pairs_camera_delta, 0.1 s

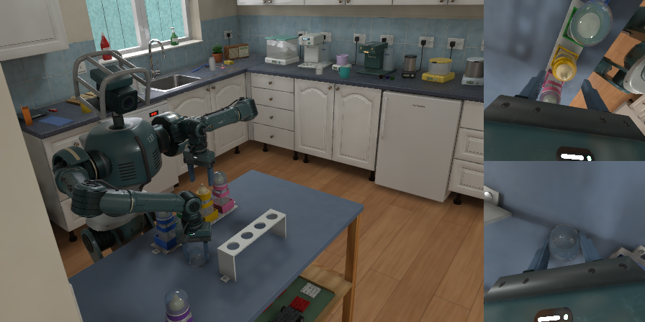R -150 319 1336, 6 91 42, -100 7 0, 53. L -150 73 1497, 5 90 44, -88 -16 44, 70. Base. Camera 867, -6 -90 -42

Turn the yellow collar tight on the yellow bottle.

R: position x=+0 y=-11 z=-4 rotation rx=+0.0 ry=-0.5 rz=-0.2 grip=-3 | L: position x=+8 y=-14 z=+0 rotation rx=-0.8 ry=-6.9 rz=-2.8
